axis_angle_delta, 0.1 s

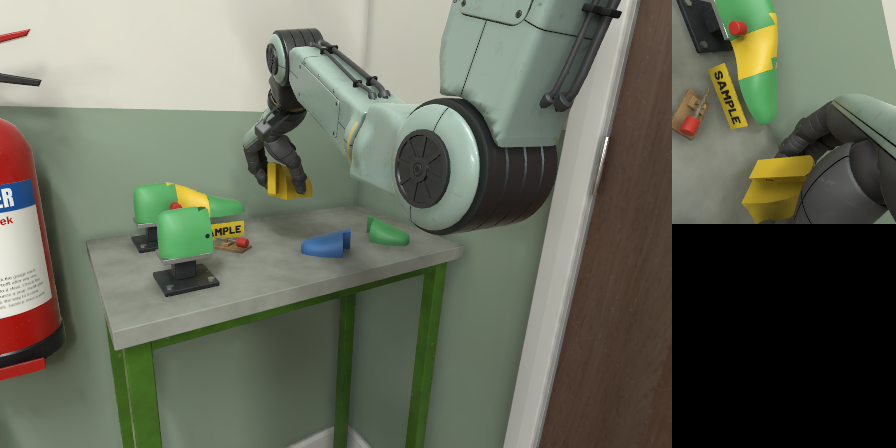R 650 -94 128, 15 -48 -86, 96 29 0, 50, tips 19 21 149, 30 90 150, 8 90 150, -14 52 67. Base. Camera -29 262 280, 78 -55 -29, -56 -82 4

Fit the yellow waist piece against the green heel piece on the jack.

position: -2.5 5.4 1.4; rotation: -0.03 0.10 -0.99 7.0; gripper: 3.5; thumb: 0.2 3.3 -0.9; index: -0.2 -1.8 -0.4; middle: -0.1 -1.7 -0.5; ring: 0.0 -0.1 0.0
base: 0.0 0.0 0.0
